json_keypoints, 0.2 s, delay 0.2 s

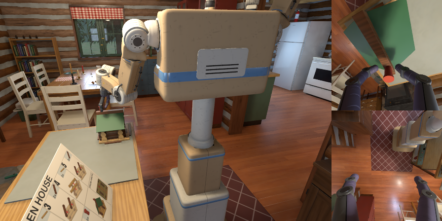R 284 -377 559, 0 0 -100, 0 100 0, 126, tips 0 -74 146, 0 74 147. L 401 473 203, 11 24 -96, -93 38 -1, 39, tips 0 28 146, 0 -27 147. Base. Camera -702 347 635, 89 -22 -40, -24 -97 -1
{"right": {"points": [283.9, -377.2, 679.1, 283.7, -450.0, 558.9, 283.7, -303.9, 559.2], "thumb": [0.0, -74.4, 146.1], "index": [0.0, 73.7, 146.7]}, "left": {"points": [388.5, 444.3, 319.0, 374.1, 484.4, 203.0, 428.4, 462.3, 203.5], "thumb": [0.0, 27.8, 146.0], "index": [0.0, -27.3, 146.6]}, "base": [0.0, 0.0, 0.000]}

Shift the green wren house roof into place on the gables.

{"right": {"points": [284.0, -377.7, 678.9, 283.9, -450.3, 558.7, 283.9, -304.2, 559.2], "index": [0.0, 73.6, 146.8]}, "left": {"points": [403.8, 418.1, 324.9, 376.0, 451.0, 209.0, 434.9, 447.5, 208.9], "thumb": [0.0, 27.9, 145.9], "index": [0.0, -27.2, 146.8]}}
